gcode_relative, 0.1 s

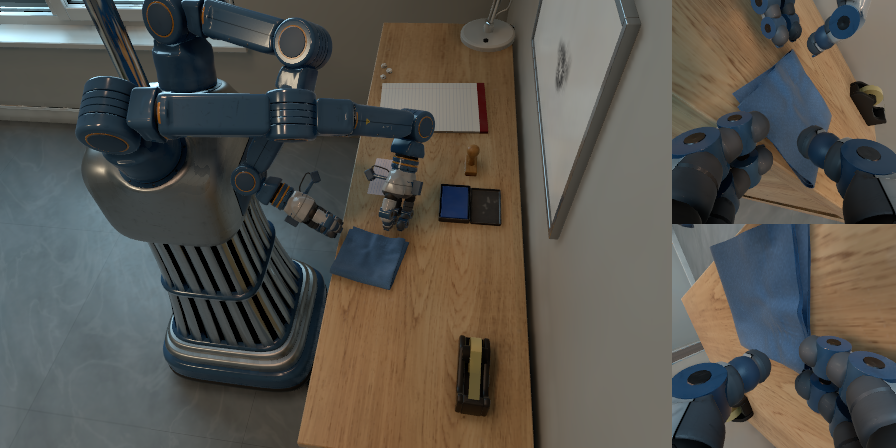R 547 -102 852, -15 -68 -71, 32 65 -69, 18, tips 0 -21 116, 15 20 117, -15 20 117. L 411 -130 850, 86 -18 -48, 30 -58 76, 18, tips 0 21 116, 15 -19 117, -15 -20 118. Camera 632 -872 1811, -17 60 -78, 98 17 -9

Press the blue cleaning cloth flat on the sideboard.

T1 G91 G1 X0.4 Y4.1 Z8.2 A2.7 B-0.7 C0.0 S18.2
T2 G91 G1 X-3.8 Y1.2 Z6.0 A2.0 B2.2 C-1.4 S18.8
